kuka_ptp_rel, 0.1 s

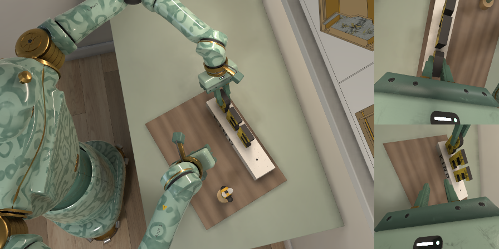R joints 108 28 -83 98 -106 72 -70, 568 13 168, 19 56 -81, 82 37 44, 36. L joints 112 47 -98 89 -98 73 143, 633 205 104, 23 -37 -90, -83 -56 1, 17. Torso joints 187. Base. Camera 568 -231 1090, -4 33 -94, 100 6 -2

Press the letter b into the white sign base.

L: PTP_REL {A1 -0.41, A2 0.05, A3 -0.02, A4 0.06, A5 -0.13, A6 -0.41, A7 0.13}
L: GRIP(8.3)
